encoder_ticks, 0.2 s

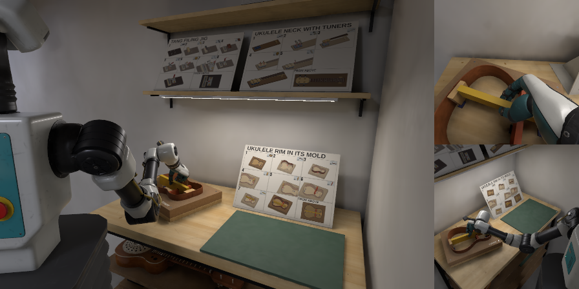R joints 36 8 80 -7 -79 64, 636 -320 968, 31 32 -90, 54 -84 -11, 12, tips 15 29 125, 24 55 126, 6 57 126, -10 43 56, -22 42 51. Torso joints 394. Base. Camera -570 -363 1414, 97 -13 -21, -13 -99 0
2456,2138,2958,1971,1150,2776,12,15,29,125,24,55,126,6,57,126,-10,43,56,-22,42,51,394,0,0,2048

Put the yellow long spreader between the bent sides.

2452,2137,2953,1969,1158,2778,0,17,41,123,22,47,123,6,54,124,-11,44,55,-21,42,51,394,0,0,2048
